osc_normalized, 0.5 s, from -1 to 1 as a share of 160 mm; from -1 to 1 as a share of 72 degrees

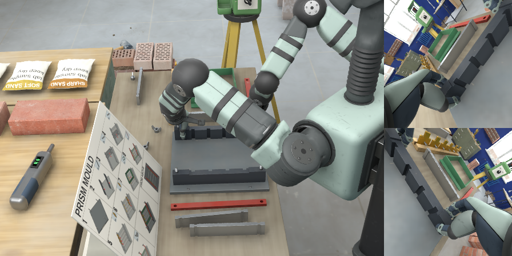R 425 -36 44, -10 5 -99, 84 -54 -11, 19, tips 15 23 105, 19 56 106, 4 54 106, -10 51 102. L 569 123 32, 1 0 -100, -67 75 -1, 19, tips 15 -23 104, 18 -55 105, 5 -54 105, -10 -52 102. Base. Camera -419 914 1065, 60 -50 -63, -67 -74 -5

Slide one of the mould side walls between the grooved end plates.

[0.004, -0.001, 0.033, 0.000, 0.000, 0.000, 0.21, -0.006, -0.035, -0.006, -0.004, 0.038, -0.006, -0.007, 0.042, -0.005, -0.007, 0.063, 0.000, 0.004, -0.001, 0.037, 0.000, 0.000, 0.000, 0.19, -0.008, 0.036, -0.001, 0.000, -0.043, 0.000, -0.006, -0.047, -0.005, -0.007, -0.059, 0.001, 0.000, 0.000, 0.000]
